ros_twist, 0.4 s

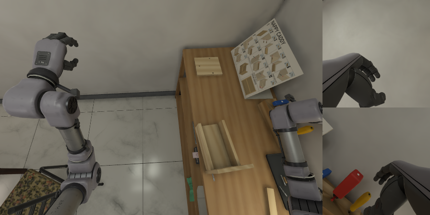R 416 -634 1041, -7 -36 -93, 19 -92 34, 66, tips 15 6 125, 24 87 126, 5 87 126, -14 88 121, -37 88 109. L 582 294 1251, 74 4 -67, -67 9 -74, 36, tips 15 -22 124, 23 -72 125, 5 -72 126, -13 -72 122, -33 -73 110. Base. Head 0 66. Camera 220 0 1608, 41 0 -91, 0 -100 0

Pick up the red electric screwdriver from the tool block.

right_twist: {linear: {x: 0.111, y: -0.086, z: 0.005}, angular: {x: 0.52, y: -0.01, z: -0.20}}
right_gripper: {position: 0.065}
right_thumb: {thumb_x: 0.000, thumb_y: 0.000, thumb_z: 0.000}
right_index: {index_x: 0.000, index_y: 0.000, index_z: 0.000}
right_middle: {middle_x: 0.000, middle_y: 0.000, middle_z: 0.000}
right_ring: {ring_x: 0.000, ring_y: 0.000, ring_z: 0.000}
right_little: {little_x: 0.000, little_y: -0.003, little_z: -0.001}
left_twist: {linear: {x: 0.000, y: 0.000, z: 0.000}, angular: {x: 0.00, y: 0.00, z: 0.00}}
left_gripper: {position: 0.036}
left_thumb: {thumb_x: 0.000, thumb_y: 0.000, thumb_z: 0.000}
left_index: {index_x: 0.000, index_y: 0.000, index_z: 0.000}
left_middle: {middle_x: 0.000, middle_y: 0.000, middle_z: 0.000}
left_ring: {ring_x: 0.000, ring_y: 0.000, ring_z: 0.000}
left_little: {little_x: 0.000, little_y: 0.000, little_z: 0.000}
cmd_vel: {linear: {x: 0.000, y: 0.000}, angular: {z: 0.000}}
head: {pan: 0.00, tilt: 0.00}
